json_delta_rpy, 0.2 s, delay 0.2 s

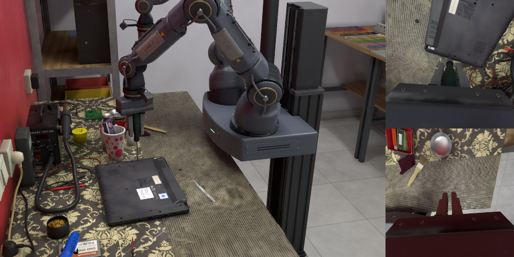R 341 -378 233, 0 0 -100, 0 -100 0, 8. L 446 88 128, 0 0 -100, 96 29 0, 26. Base. Camera 588 1452 747, -22 -89 -41, -97 23 1

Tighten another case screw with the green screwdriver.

{"right": {"grip": 0.08}, "left": {"position": {"x": -0.1, "y": -0.6, "z": -0.1}, "rotation": {"roll": 0.1, "pitch": 0.0, "yaw": -22.9}, "grip": 0.00}}
